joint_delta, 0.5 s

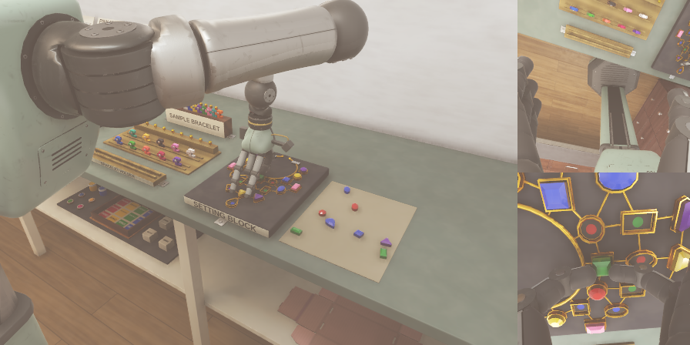R joints 95 44 -115 99 -69 3 -23, 507 -261 35, -5 1 -100, -98 21 5, 11, tips 0 -16 129, 23 91 138, 0 12 131, -23 89 139. L joints 152 5 -140 73 -84 69 -139, 542 142 495, 0 0 -100, 0 -100 0, 126, tips 0 76 145, 23 -74 147, 0 -74 147, -23 -74 147. Torso joints 729. Base. Camera -313 -558 589, 80 29 -53, 33 -94 -1

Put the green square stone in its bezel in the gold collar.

R498500500499502498500489t500502499i500503497m500496498r500500500 B500500500
